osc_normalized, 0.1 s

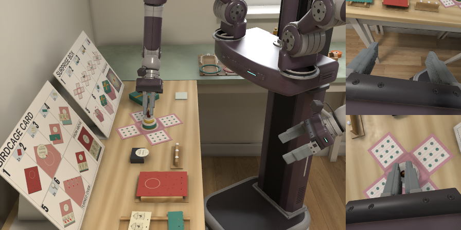R 459 -122 866, 35 49 -80, 82 -58 1, 12. L 254 366 932, 68 -46 -57, -59 -81 -4, 94. Base. Camera 947 994 1592, -40 -75 -52, -88 48 -3

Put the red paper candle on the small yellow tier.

[0.000, 0.000, 0.000, 0.000, 0.000, 0.000, 0.17, 0.000, 0.000, 0.000, 0.000, 0.000, 0.000, -1.00, 0.000, 0.000, 0.000]
